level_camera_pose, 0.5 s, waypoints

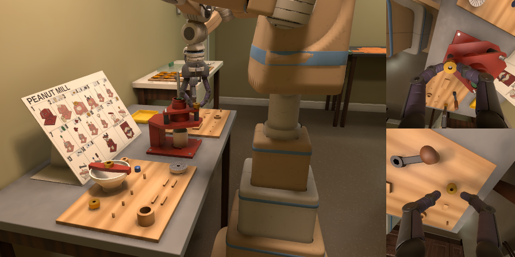R -10 412 1380, -1 100 0, -12 0 99, 39, tips 0 -28 146, 0 28 147. L 4 297 984, 0 100 0, -99 0 -16, 19, tips 0 17 145, 0 -19 146. Base. Camera 478, -1 37 93, 100 2 0
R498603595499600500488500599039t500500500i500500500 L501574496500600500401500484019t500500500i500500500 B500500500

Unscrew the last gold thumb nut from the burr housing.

R498603595499600500488500599040i500501500 L501574496500600500471500404005t500476488i500537479
